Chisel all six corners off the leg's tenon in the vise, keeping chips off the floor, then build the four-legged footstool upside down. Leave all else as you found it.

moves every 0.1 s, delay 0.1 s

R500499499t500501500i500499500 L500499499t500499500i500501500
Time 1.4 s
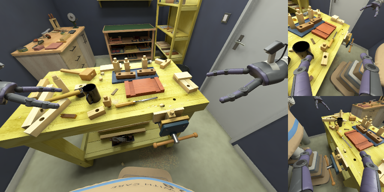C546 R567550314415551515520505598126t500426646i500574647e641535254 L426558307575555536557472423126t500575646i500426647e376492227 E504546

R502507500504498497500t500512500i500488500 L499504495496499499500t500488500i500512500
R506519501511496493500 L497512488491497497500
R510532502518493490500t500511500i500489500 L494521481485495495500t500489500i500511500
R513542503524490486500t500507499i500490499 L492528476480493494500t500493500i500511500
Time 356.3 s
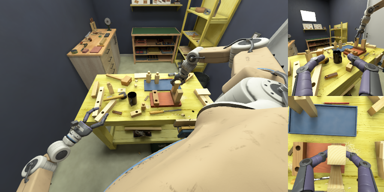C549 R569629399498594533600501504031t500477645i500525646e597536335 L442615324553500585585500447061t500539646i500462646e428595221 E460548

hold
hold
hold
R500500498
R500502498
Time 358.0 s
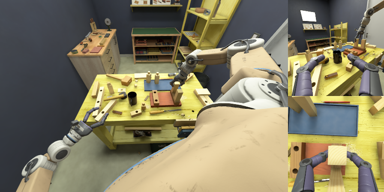C549 R569632400498594534600501504031t500478644i500526645e596537337 L442615324553500585585500447061t500539646i500462646e428595222 E460548

R501498497
R500498497
hold
R500498498
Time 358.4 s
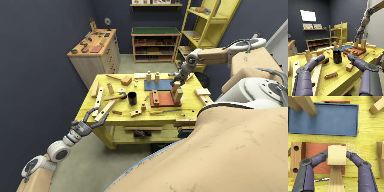C549 R569631399498594533600501504031t500478645i500526645e596537335 L442615324553501585585500447061t500539646i500462646e428595220 E460548

hold
R500498498
hold
hold
hold
hold
R500499498
hold
hold
hold
R500498498
hold
hold
hold
R500497498
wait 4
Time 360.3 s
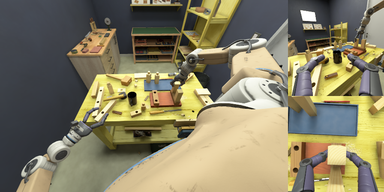C549 R569631399498594533600501504031t500477645i500525645e597537335 L441615323553500585585500447061t500539646i500462646e428596220 E460548

hold
hold
R500497498
hold
hold
hold
R500496498
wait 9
R499498498
hold
R500498498
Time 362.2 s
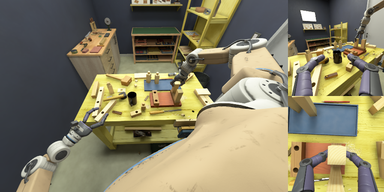C549 R569631399498594533600501504031t500477645i500525645e597537335 L441615323553500585585500447061t500539646i500462646e428596220 E460548

hold
hold
R500499498
R500500498
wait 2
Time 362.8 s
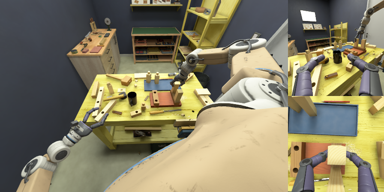C549 R569631399498594533600501504031t500477645i500525645e596537335 L442615324553500585585500447061t500539646i500462646e428596220 E460548

hold
R500502498
R500505498
R500508497
R501510497
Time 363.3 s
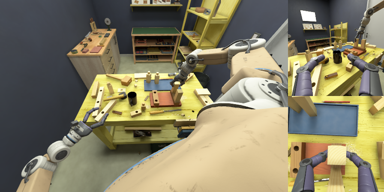C549 R569632399498594533600501504031t500478645i500525645e596537336 L442615324553500585585500447061t500539646i500462646e428596221 E460548

R501512497
R501513497
R501514497
R502515497
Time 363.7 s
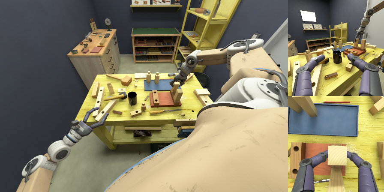C548 R569632401498594534600501504031t500479644i500526645e596538337 L442615324553500585585500447061t500539646i500462646e428595222 E460548

R502515497
hold
hold
R503510497
R503505497
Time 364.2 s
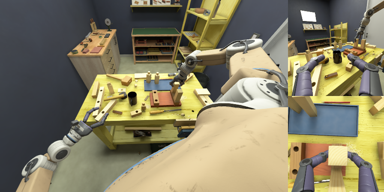C548 R569632401498594535600501504031t500480643i500527644e595538338 L442615325553500585585500447061t500539646i500462646e428595223 E460548

R502501497
R502498497
R502497497
R501496497
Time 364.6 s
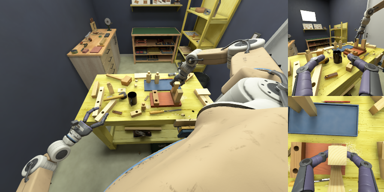C549 R569632399498594533600501504031t500478644i500526645e596537336 L442615324553501585585500447061t500539646i500462646e428595221 E460548

hold
hold
hold
hold
R500496498
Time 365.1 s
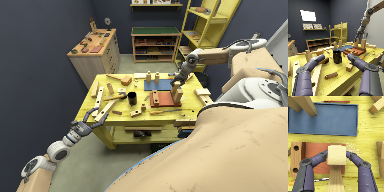C549 R569631399498594533600501504031t500477645i500525645e597537335 L442615323553500585585500447061t500539646i500462646e428596220 E460548

hold
hold
R499497498
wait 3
R500494498
R500491498
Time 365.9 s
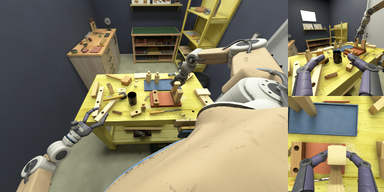C549 R569631399498594533600501504031t500477645i500525646e597537335 L441615323553500585585500447061t500539646i500462646e428596220 E460548

R500486498
R500482498
R500480498
R500479498
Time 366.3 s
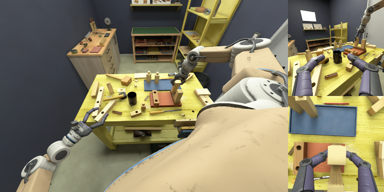C549 R569627399498594533600501504031t500477645i500525646e598536334 L441615323553500585585500447061t500539646i500462646e428596220 E460548

R499483498
R500488498
R501493498
hold
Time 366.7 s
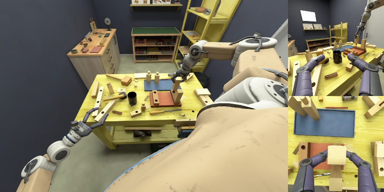C549 R569620399498594533600501504031t500477645i500525646e599535333 L441615324553500585585500447061t500539646i500462646e428596220 E460548

hold
hold
R499503498
R499507498
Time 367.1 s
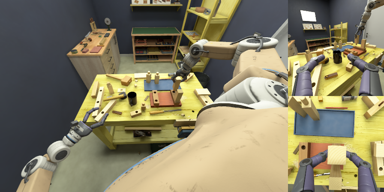C549 R569620399498594533600501504031t500477645i500525646e599535333 L441615324553500585585500447061t500539646i500462646e428596220 E460548

R500508498
R500508498
R500507498
R500505498
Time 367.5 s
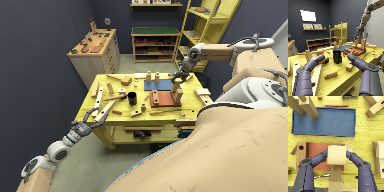C549 R569625399498594533600501504031t500477645i500525646e598536334 L441615324553501585585500447061t500539646i500462646e428596220 E460548

R500505498
R500505497
R500503498
hold
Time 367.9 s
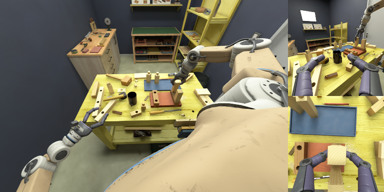C549 R569627399498594533600501504031t500477645i500525645e598536334 L442615324553500585585500447061t500539646i500462646e428596220 E460548

hold
hold
R500501498
R500504498
R500505498
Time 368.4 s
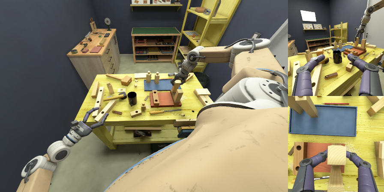C549 R569628399498594533600501504031t500477645i500525645e598537335 L442615324553500585585500447061t500539646i500462646e428596220 E460548

R500504498
hold
hold
hold
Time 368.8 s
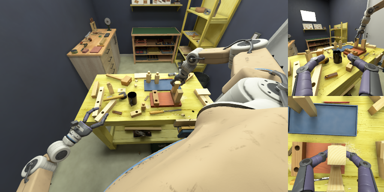C549 R570630399498594533600501504031t500477645i500525645e597537335 L442615324553500585585500447061t500539646i500462646e428595220 E460548

R499500498
R499501498
hold
hold
hold
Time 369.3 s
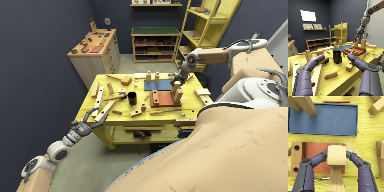C549 R569631399498594533600501504031t500477645i500525645e597537335 L442615324553500585585500447061t500539646i500462646e428596220 E460548

R500499499
R500500499
R500500498
hold
hold
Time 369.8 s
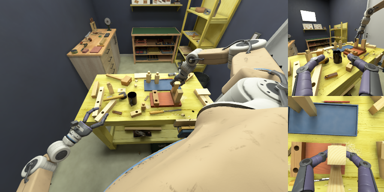C549 R569631399498594533600501504031t500477645i500525645e597537335 L442615324553500585585500447061t500539646i500462646e428595220 E460548

R500502498
R500505498
R500507498
R500510498
